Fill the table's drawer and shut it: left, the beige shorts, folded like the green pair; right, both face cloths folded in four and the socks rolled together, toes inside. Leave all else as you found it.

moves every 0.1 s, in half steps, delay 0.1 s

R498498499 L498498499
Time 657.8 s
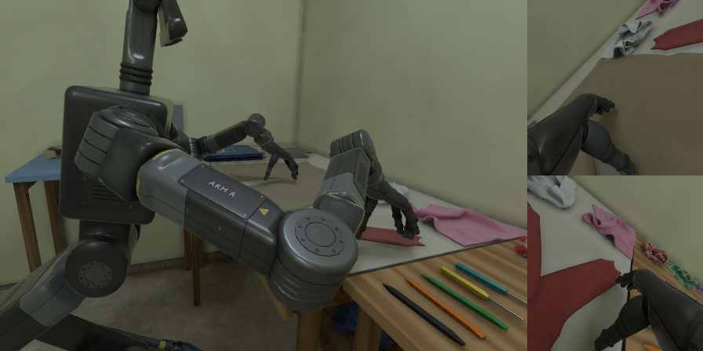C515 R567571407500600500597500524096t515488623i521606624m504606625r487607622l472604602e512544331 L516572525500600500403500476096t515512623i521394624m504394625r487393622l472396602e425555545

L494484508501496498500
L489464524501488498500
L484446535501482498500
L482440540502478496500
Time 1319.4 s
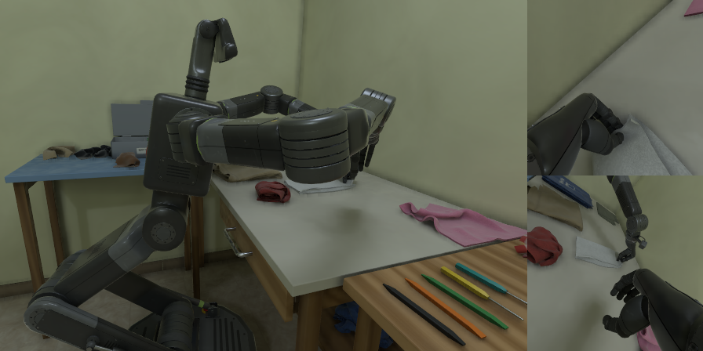C515 R561546451503599514516486598037t515521624i521573625m504573625r487574622l472575609e516513357 L584577536485599494407484466000t514465624i521450625m504450625r487453622l472451609e504501572

Lt505468485i499519491m501510495
hold
L496502500t506467485
Li499520491m503510495
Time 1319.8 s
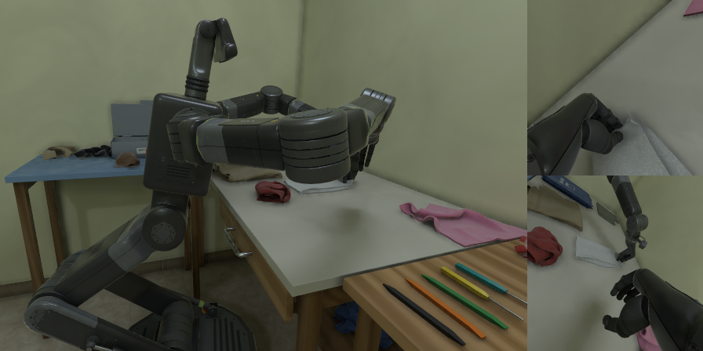C515 R561546451503599514516486598037t515521624i521573625m504573625r487574622l472575609e516513357 L584577536484599494407483466000t513463624i520450626m502450625r487453622l472451609e504501572

hold
Lm502511494
Lt505467484
hold
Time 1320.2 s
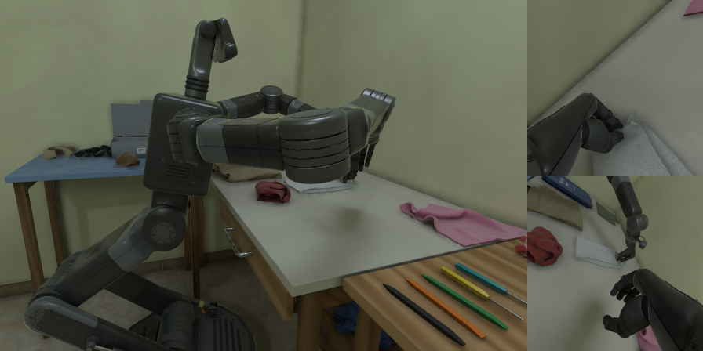C515 R561546451503599514516486598037t515521624i521573625m504573625r487574622l472575609e516513357 L584577536484599494407483466000t514463624i521450625m504450626r487453622l472451609e504501572

hold
L496488500501500498500
L494476499
L490468498502500496500
L488464497502500495500
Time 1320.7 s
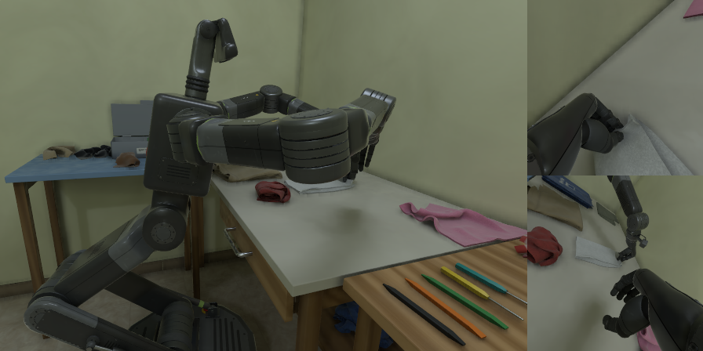C515 R561546451503599514516486598037t515521624i521573625m504573625r487574622l472575609e516513357 L584575536485599494407484466000t514463624i521450625m503451626r487453622l472451609e504500572

L486460496503500493500
L485456495503500493500
L479454493503500493500
L477456492503500493500e482470505
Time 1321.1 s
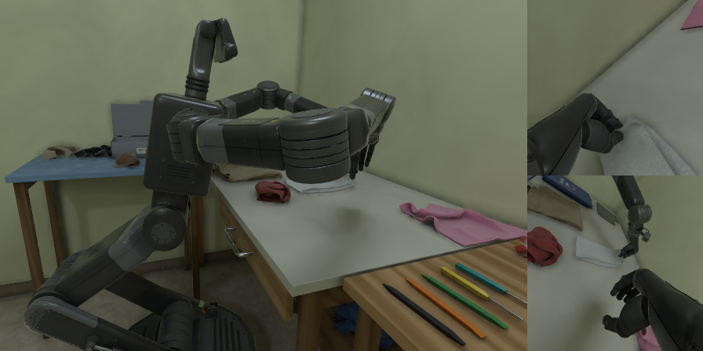C515 R561546451503599514516486598037t515521624i521573625m504573625r487574622l472575609e516513357 L582568535489599496407489466000t514463624i521450625m503451626r487453622l472451609e501496574

L483472494
L492488499501500498500
L497498501
hold
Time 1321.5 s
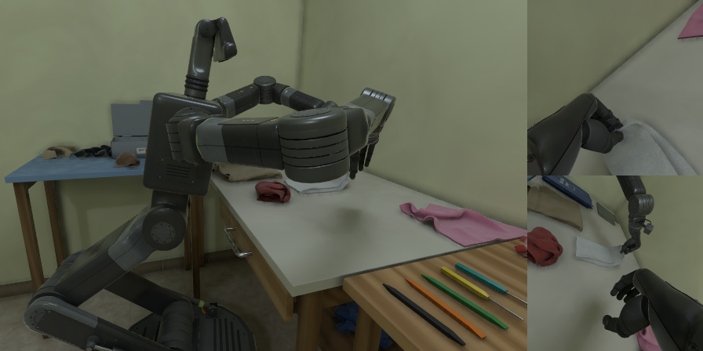C515 R561546451503599514516486598037t515521624i521573625m504573625r487574622l472575609e516513357 L579562534493600498406493466000t514463624i521450625m503451626r487453622l472451609e498492575

hold
L483482494500500496500
L470466489502500490500
L463458485503500488500
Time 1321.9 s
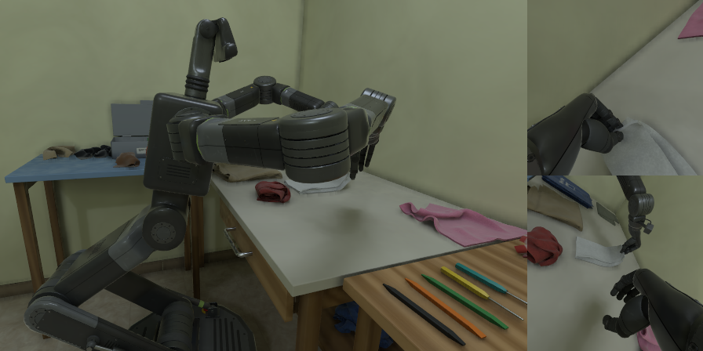C515 R561546451503599514516486598037t515521624i521573625m504573625r487574622l472575609e516513357 L578561534494600498406493466000t514463624i521450625m503451626r487453622l472451609e497491575

R497498501 L461462484505500489500
L463468485505500489500
L463472485503500488500e480478504
L463476485502500490500e480478504
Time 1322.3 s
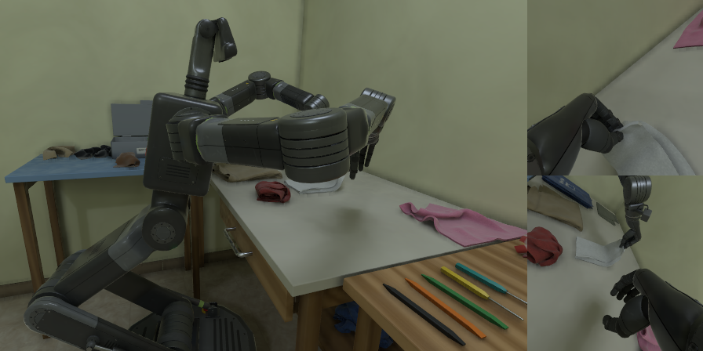C515 R561546451503599514516486598037t515521624i521573625m504573625r487574622l472575609e516513357 L571553531502600501406503466000t514463624i521450625m503451626r487453622l472451609e492487578

L463480485504500491500
L463486485505500489500
L463492485503500488500
L461496484502500490500
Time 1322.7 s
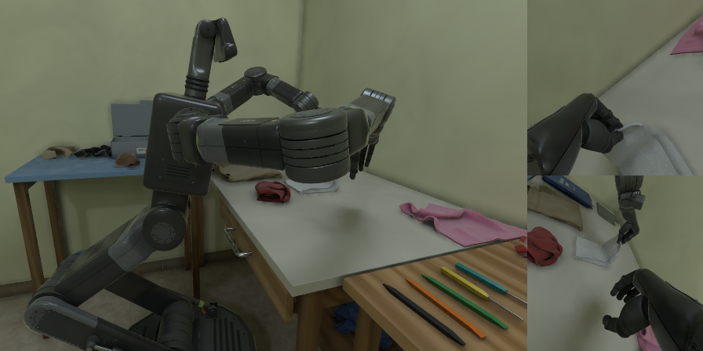C515 R561546451503599514516486598037t515521624i521573625m504573625r487574622l472575609e516513357 L564550528510599504407511466000t514463624i521450625m503451626r487453622l472451609e489483578

L461500484502500495500
L459506484502500495500
L458508485502500495500e498492495
L456510485503500493500e501492494
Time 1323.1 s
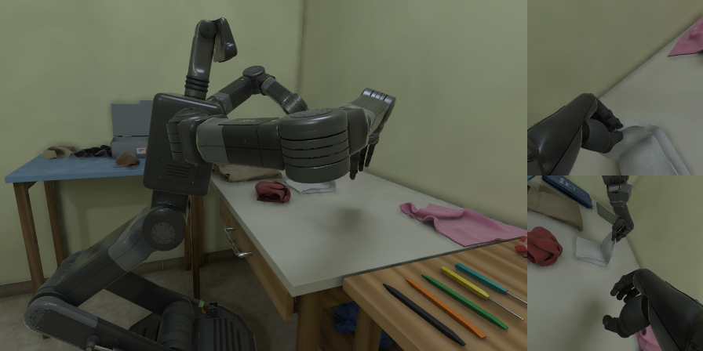C515 R561546451503599514516486598037t515521624i521573625m504573625r487574622l472575609e516513357 L556550524516599506408517466000t514463624i521450625m503451626r487453622l472451609e488482579

L459512484503500493500e505494494
L464512483502500495500e511500490
L466514487502500495500e510500492
L470516489e511500490
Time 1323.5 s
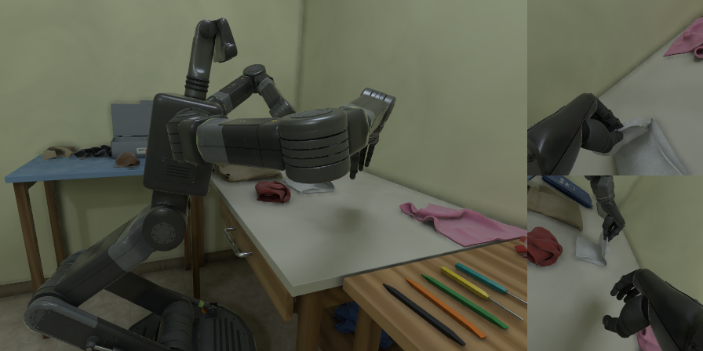C515 R561546451503599514516486598037t515521624i521573625m504573625r487574622l472575609e516513357 L548552521521597508409523466000t514463624i521450625m503451626r487453622l472451609e488481577

L472516489
L474518490
L475520493501500498500
L476524494
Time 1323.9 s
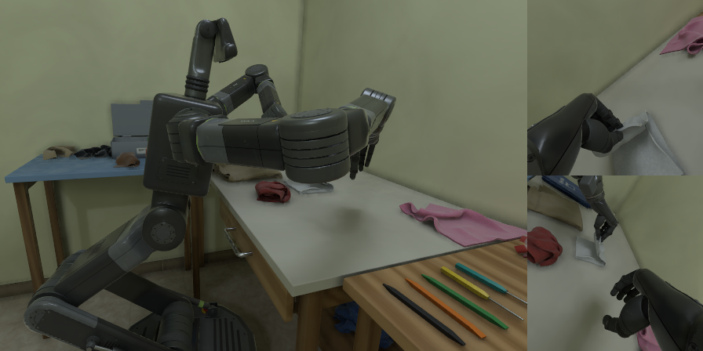C515 R561546451503599514516486598037t515521624i521573625m504573625r487574622l472575609e516513357 L543556518523597509409524467000t514463624i521450625m503451626r487453622l472451609e491481575

L477524492
L479526493
L483524494
L488516497
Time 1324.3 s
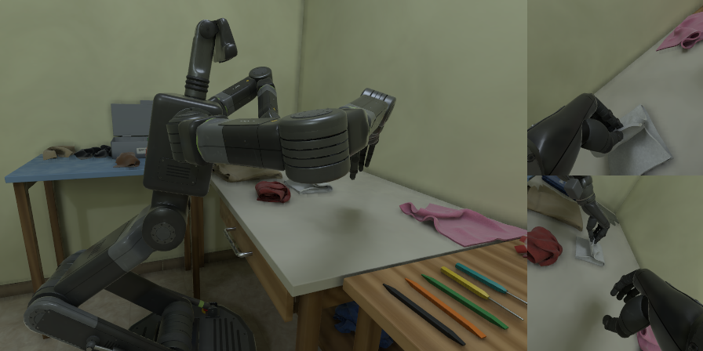C515 R561546451503599514516486598037t515521624i521573625m504573625r487574622l472575609e516513357 L539561517524597509409525467000t514463624i521450625m503451626r487453622l472451609e495484573

L496506500499500497500
hold
L497498501500500500500
hold
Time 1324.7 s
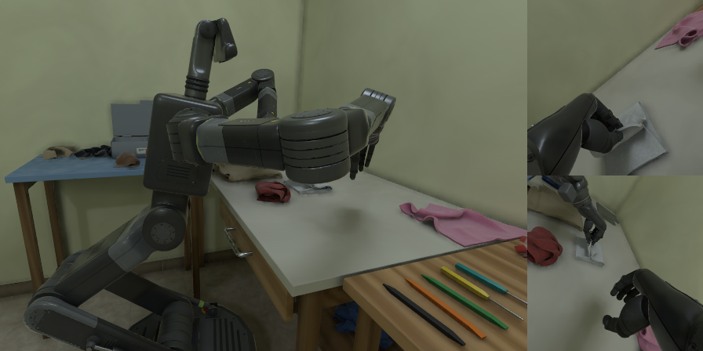C515 R561546451503599514516486598037t515521624i521573625m504573625r487574622l472575609e516513357 L538564516525597508409526467000t514462624i521450625m503451626r487453622l472451609e496486573

hold
hold
L494500499
L490502498
L488504497499500502500e503498493
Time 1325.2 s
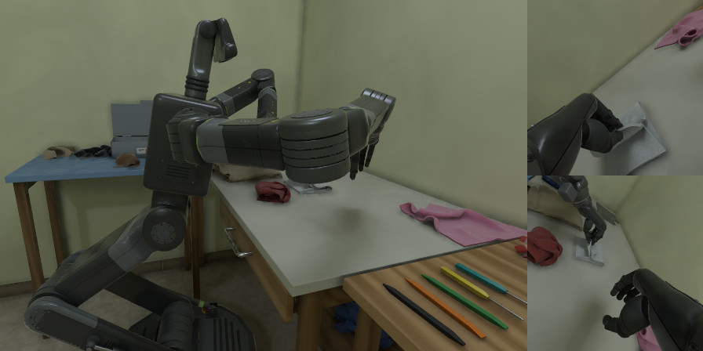C515 R561546451503599514516486598037t515521624i521573625m504573625r487574622l472575609e516513357 L537564516524597509409526467000t514462624i521450625m503451626r487453622l472451609e496485572

L488506497e504500495
L488506497499500502500e504498495
L490506498499500502500e504502500
L490506498499500502500e504504500
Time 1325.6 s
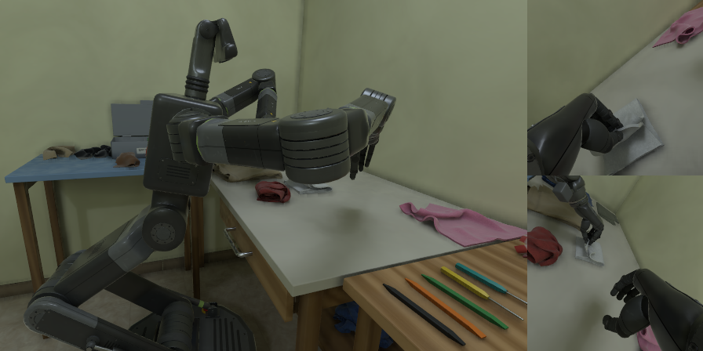C515 R561546451503599514516486598037t515521624i521573625m504573625r487574622l472575609e516513357 L535565515523597508409524467000t514463624i521450625m503451626r487453622l472451609e497485571

L492506499499500502500e504506500
L492506499499500502500e504504495
L492506499499500502500
L492508499
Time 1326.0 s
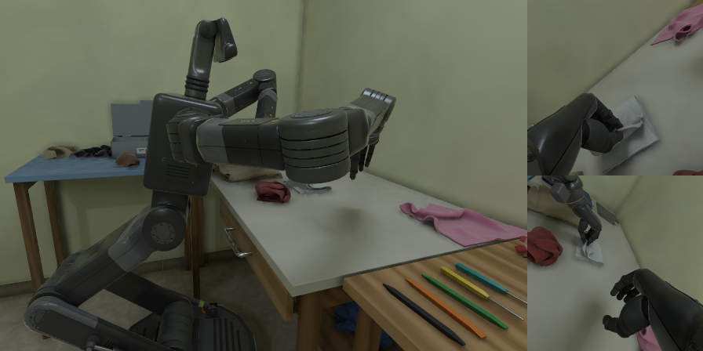C515 R561546451503599514516486598037t515521624i521573625m504573625r487574622l472575609e516513357 L534567515522597508409523467000t514463624i521450625m503451626r487453622l472451609e498486571

L494508499
L494510499
L493510501499500502500
L493510501
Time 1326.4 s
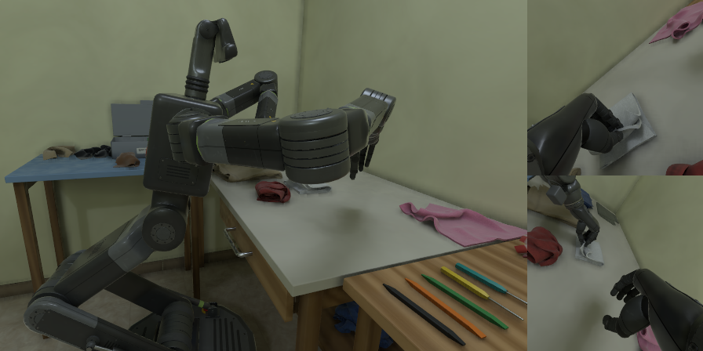C515 R561546451503599514516486598037t515521624i521573625m504573625r487574622l472575609e516513357 L533569514521597507408522467000t514463624i521450625m503451626r487453622l472451609e499487570

L494510499
L494512499
L496512500
hold
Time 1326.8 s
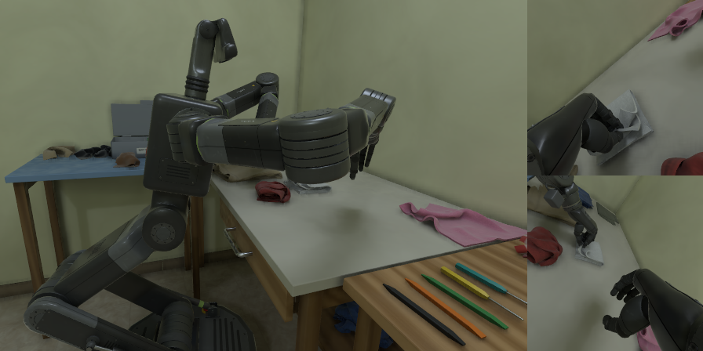C515 R561546451503599514516486598037t515521624i521573625m504573625r487574622l472575609e516513357 L532572514520598507408522467000t514463624i521450625m503451626r487453622l472451609e501489570

hold
hold
L495500498t505471487i498517492m502508495r500498500l500498500
L492500499t503487494i500503497m501498498r500493500l499493500
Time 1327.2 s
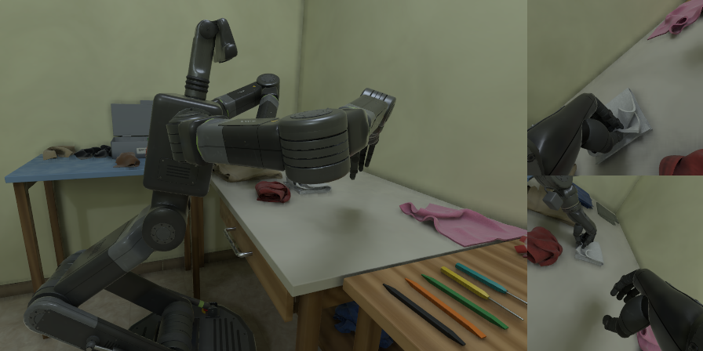C515 R561546451503599514516486598037t515521624i521573625m504573625r487574622l472575609e516513357 L532573514520598507408521467000t514463624i521450625m503451626r487453622l472451609e501490570

L492500499t501505500i500489501m500487500r499483500l499484500
L492500499t500513500i499488499m499484499r500479502l500482500
L492500499t501515501i499485499m500486499r500486500l501488500
L492498499t500509501i499486499m500492500l501493500
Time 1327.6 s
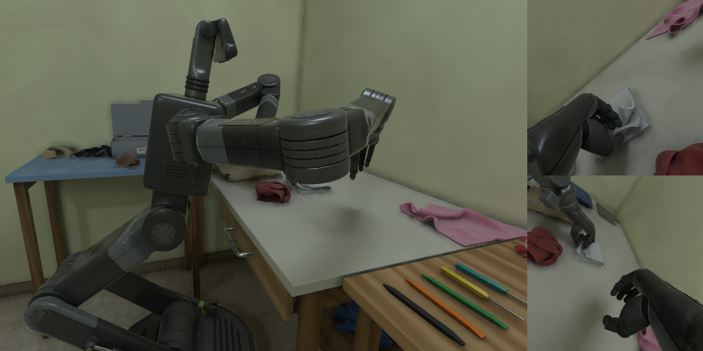C515 R561546451503599514516486598037t515521624i521573625m504573625r487574622l472575609e516513357 L530573513520598507408521467016t515469624i521440625m504436625r487434623l471434610e502491569

L493498497i499492500m500498501
L495500498i500499501
L496500498499500502500t500499500i501503501m500501500
hold
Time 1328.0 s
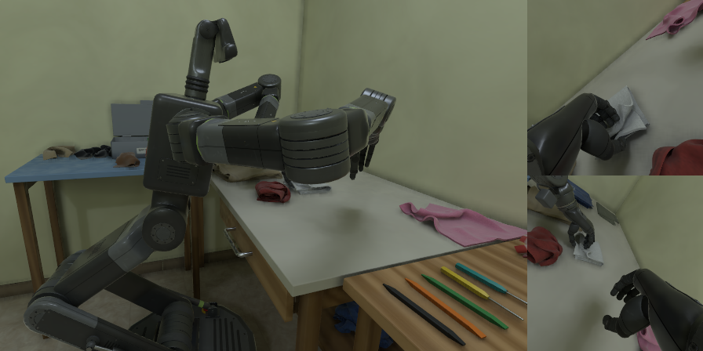C515 R561546451503599514516486598037t515521624i521573625m504573625r487574622l472575609e516513357 L529573513520598507408521467029t515475624i521430625m504432626r487431622l472429610e503491568

L497498501
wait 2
L496498500501500503500
L494498499499500506500
L492496499498500505500e494490504
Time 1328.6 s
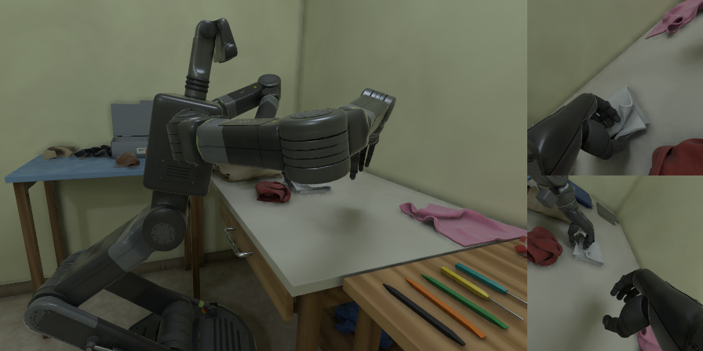C515 R561546451503599514516486598037t515521624i521573625m504573625r487574622l472575609e516513357 L529573513519598507408520467027t515474624i521432626m504432625r487431622l472429610e503491568

L492494499498498505500
L492492499497500507500
L494492499497500507500
L496490500498500505500
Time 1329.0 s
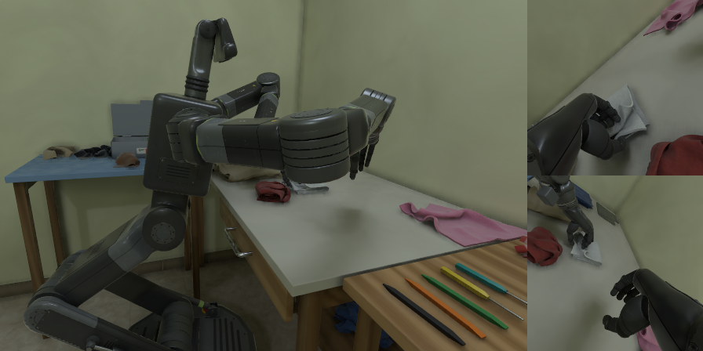C515 R561546451503599514516486598037t515521624i521573625m504573625r487574622l472575609e516513357 L527572512514599505407515466027t515474624i521432626m504432625r487431622l472429610e501489569

L494490499498500505500
L494488499497500507500
L494488499499500508500
L496486500499500508500
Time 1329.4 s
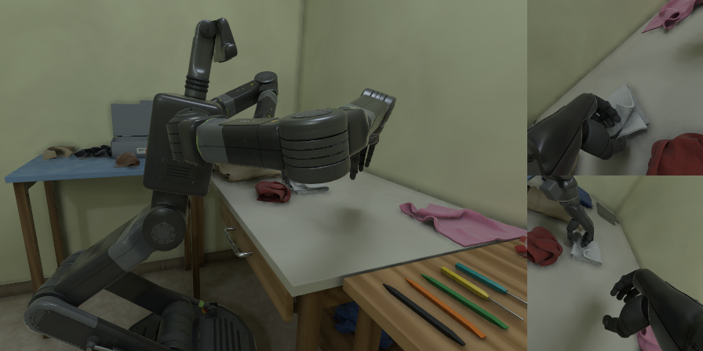C515 R561546451503599514516486598037t515521624i521573625m504573625r487574622l472575609e516513357 L526571512509600503407510466027t515474624i521432626m504432625r487431622l472429610e499488571

L496484500497500507500
L496480500497500507500
L497480501497500507500
L500478500498500505500
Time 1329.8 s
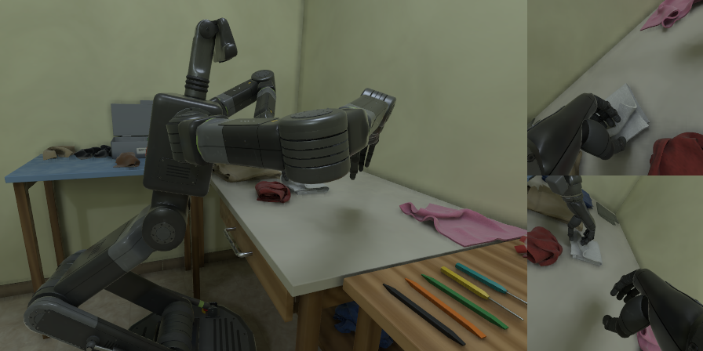C515 R561546451503599514516486598037t515521624i521573625m504573625r487574622l472575609e516513357 L526568512504600502406504465027t515474624i521432626m504432625r487431622l472429610e496486573

L502476501498500505500
L504476502
L506474505498500504500e481484507
L508472506498500505500
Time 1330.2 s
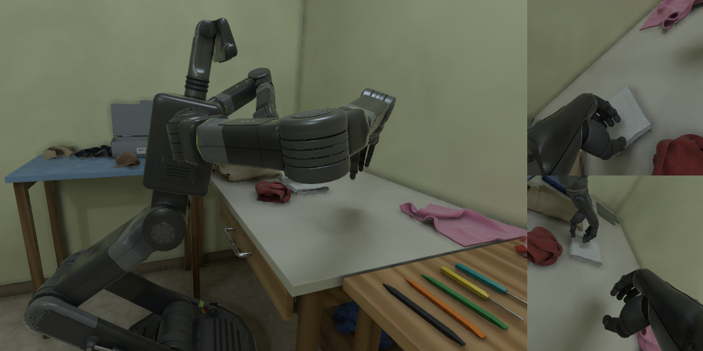C515 R561546451503599514516486598037t515521624i521573625m504573625r487574622l472575609e516513357 L526563512500600500406500465027t515474624i521432626m504432625r487431622l472429610e493484575

L509472504
L505482502499500502500
hold
hold
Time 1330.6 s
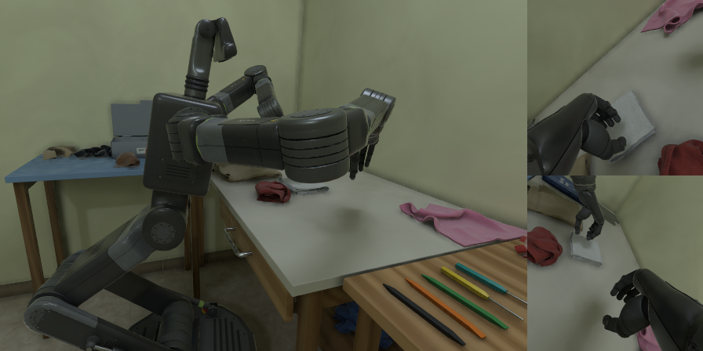C515 R561546451503599514516486598037t515521624i521573625m504573625r487574622l472575609e516513357 L528559512497600499406497465027t515474624i521432626m504432625r487431622l472429610e490481577

hold
B500497501
B500489503
B500477505
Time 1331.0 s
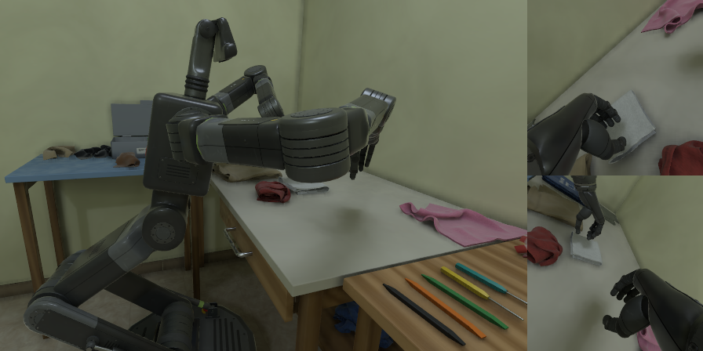C515 R561546451503599513516486598037t515521624i521573625m504573625r487574622l472575609e516513356 L528559512497600499406497465027t515474624i521432626m504432625r487431622l472429610e490481576

B501464508
B501453511
B501445513
B501440514
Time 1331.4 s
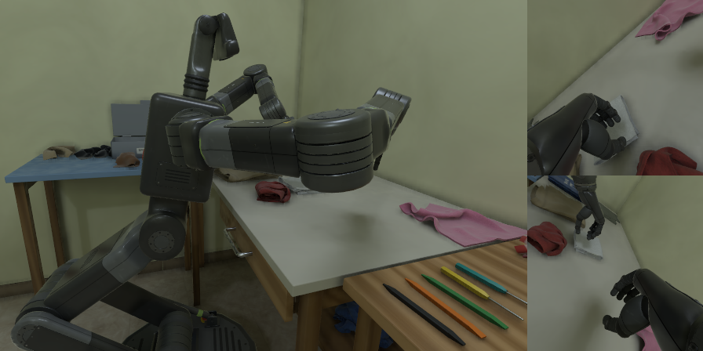C515 R564546439502599514514486598037t515521624i521573625m504573625r487574622l472575609e521513345 L530559499497600499407497463027t515474624i521432626m504432625r487431622l472429610e490481564

B502437515
B502437515
B502439515
B501445513
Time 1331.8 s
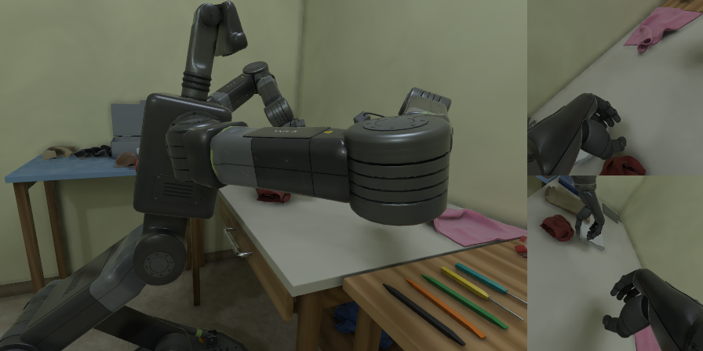C515 R571546418502599514510486599037t515521624i521573625m504573625r487574622l472575609e531513324 L534559477497600499409497459027t515474624i521432626m504432625r487431622l472429610e491481542

L497498503 B501452511
B501462509
B500474506
B500486503
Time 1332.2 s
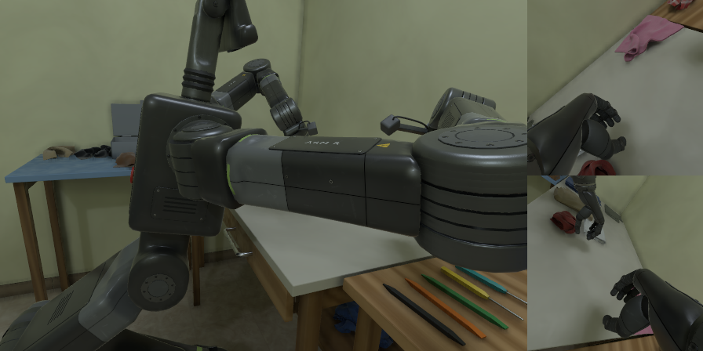C515 R576546404501599514507486599037t515521624i521573625m504573625r487574622l472575609e540513307 L537558461497600499410497456027t515474624i521432626m504432625r487431622l472429610e492482524

hold
hold
hold
hold
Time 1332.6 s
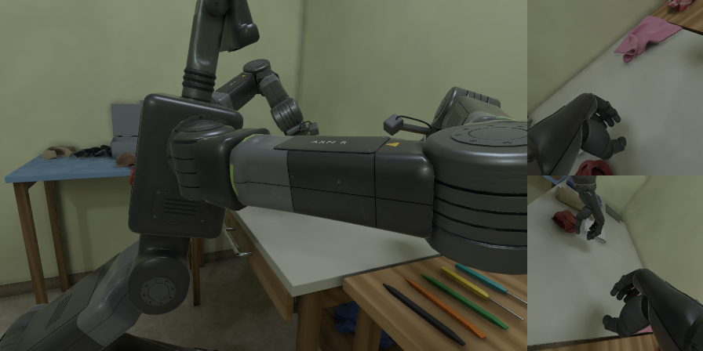C515 R576546403501599514506486599037t515521624i521573625m504573625r487574622l472575609e541513305 L537559461497600499410497456027t515474624i521432626m504432625r487431622l472429610e492482521

hold
hold
hold
hold
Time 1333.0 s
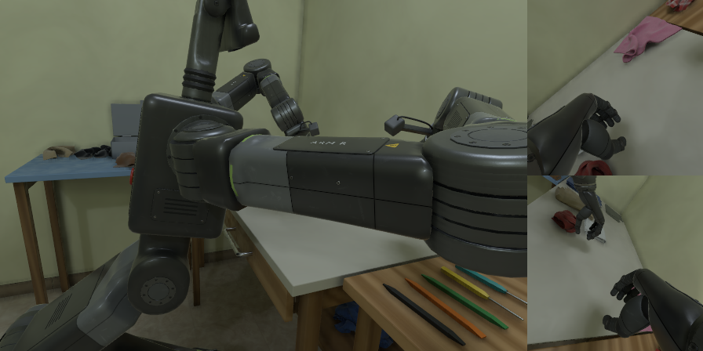C515 R576546403501599514506486599037t515521624i521573625m504573625r487574622l472575609e541513304 L537559460497600499410497456027t515474624i521432626m504432625r487431622l472429610e493481520

R509500509500510500500t500503500i500497500m500497500r500497500l500498500 L523490508501506498500t500502500i500498500m500498500r500498500l500498500
R522502514498520499500t500507499i500496499m500498499 L547484513502512496500
R529502518497524501500t500502500i500498500m500498500r500498500 L560482514501514494500
R529504518497524501500t500505499i500497500m500499500r500499500l500499500 L558482513501516494500
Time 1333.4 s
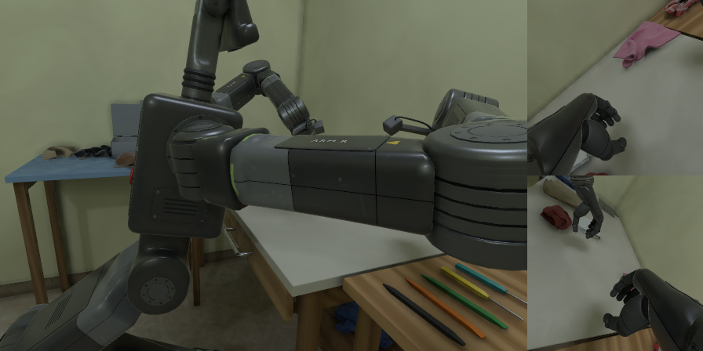C515 R579546404502599513515487598030t515525624i521569625m504570625r487571621l472573609e542512305 L544557462499600500408499461030t515476624i521431626m504430625r487429622l472428610e492482521

R529504518498526499500t501511498i500494499m500497500 L555482514501516494500e495506506
R529504518498526499500t500498500i500501500m500500501 L553484513501516492500e497502503
R527504517498526499500m500501500 L552488511501514492500e503508503
R529504518498526499500 L552490511501514494500e505512504
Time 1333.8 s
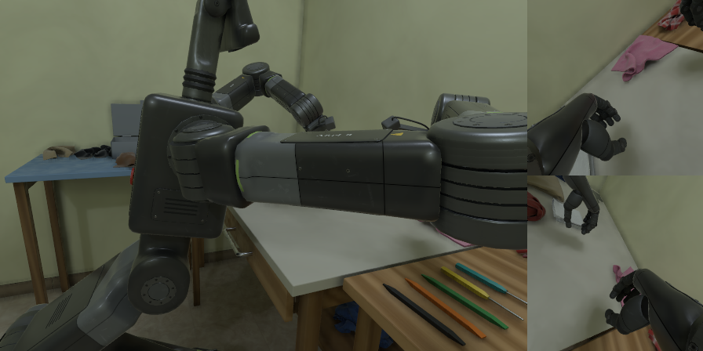C515 R586548408504599511533489594025t516529623i521567625m504569625r487570621l472573609e544511309 L556554464503600501404503472031t515476624i521430626m504430625r487429622l472428610e491484523

R530506516498524499500 L550492510501514494500
R530506516498524499500 L550494510502516495500
R528506515499524502500 L547496508501516494500
R528506515499524502500e513486525 L545496507501514494500
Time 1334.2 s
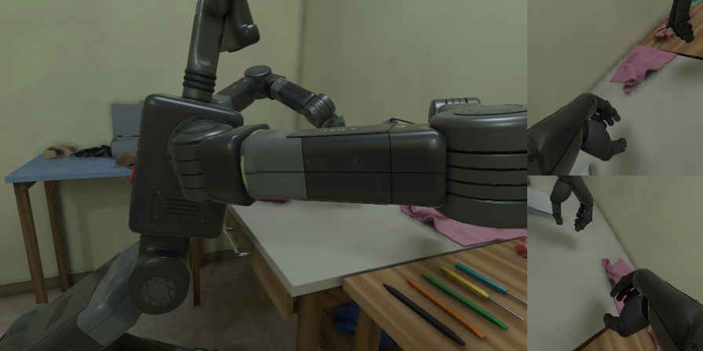C515 R593549411505599509549490587031t515524624i521570625m504570625r487570621l472573609e547509314 L567553467506600501402506482031t515476624i521430626m504430625r487429622l472428610e492486523

R531508514498524499500 L545496507500514496500
R531508514498524499500 L545498507500514496500
R531510514497524501500 L545500507500514496500
R531510514499524502500 L544502505500514496500e514508493
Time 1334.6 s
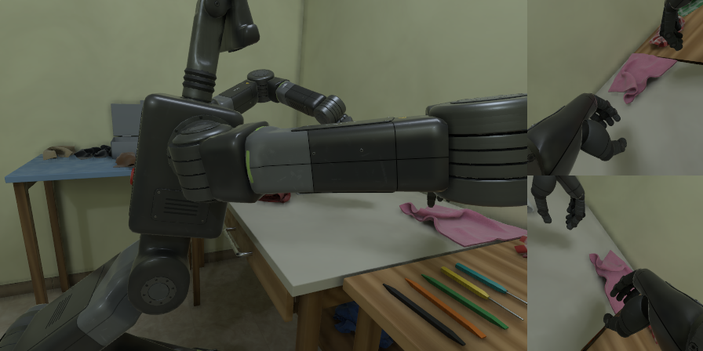C515 R599552414505600507563491577031t515524624i521570625m504570625r487570621l472573609e550506319 L577553468509600500401509492031t515476624i521430626m504430625r487429622l472428610e495489523

R531510514500524500500 L542502504500514496500
R531510514498524499500 L540502503501514494500
R531510514497524501500 L540504503501514494500
R529510513497524501500 L538504504500514496500
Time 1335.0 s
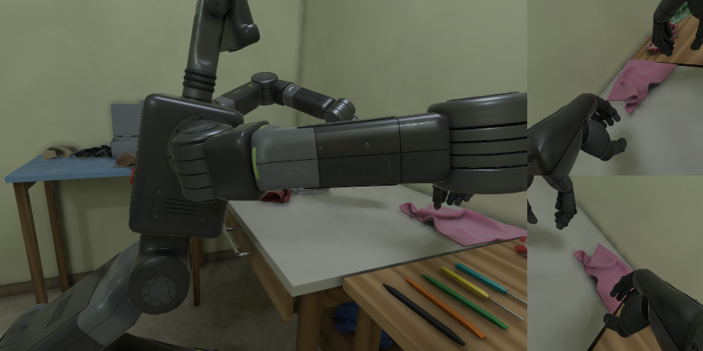C515 R606554417506600505576493565031t515524624i521570625m504570625r487570621l472573609e553506326 L586554469512599500401512503031t515476624i521430626m504430625r487429622l472428610e498491522

R518506508 L523502502
hold
R498496499501500498500 L496496498499500497500
hold
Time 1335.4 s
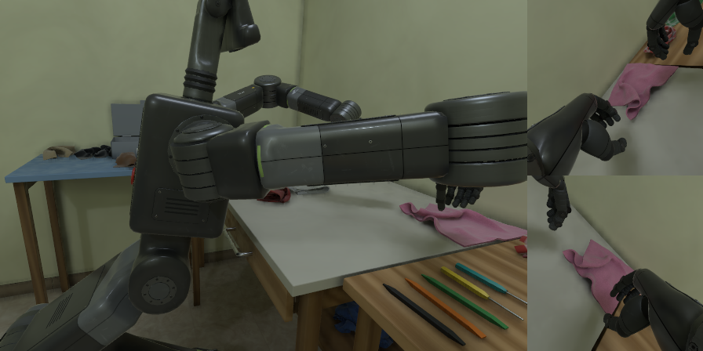C515 R610556419505600503581494558031t515524624i521570625m504570625r487570621l472573609e554506330 L591555469513599499401513508031t515476624i521430626m504430625r487429622l472428610e500493521

R498498499
hold
hold
L499498497
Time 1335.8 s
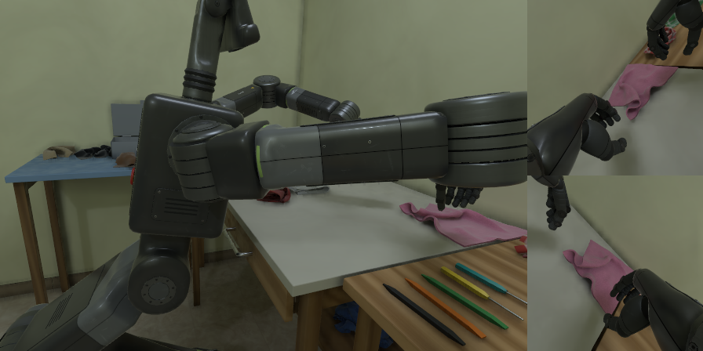C515 R610556419506600504581493558031t515524624i521570625m504570625r487570621l472573609e554506330 L591554469514599498401514508031t515476624i521430626m504430625r487429622l472428610e499494522

R499498497 L499498497
hold
hold
hold
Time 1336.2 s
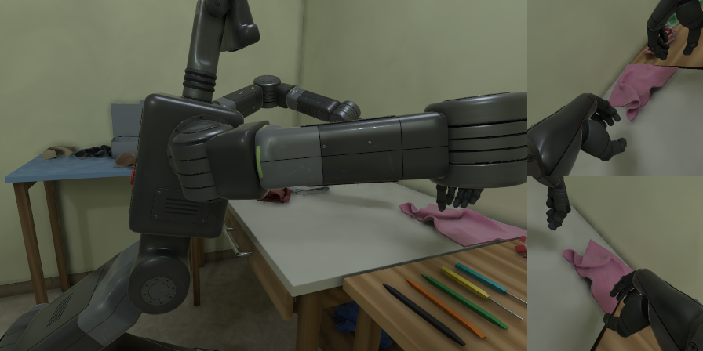C515 R610556418506600504581493558031t515524624i521570625m504570625r487570621l472573609e554506330 L591555469514599498401514508031t515476624i521430626m504430625r487429622l472428610e500494521

R507502503 L527500503500500496500t500498500i500502500m500502500r500505500l500505500
R518506504499502502500 L557500506500498491500t501491499i499505499e530510476
R524508504 L571502508500496491500t500498500i500503500m500502500r500502500l500502500
R523508504499500502500 L569502507500496489500t500495499i500504499m500502499r500501500l500501500
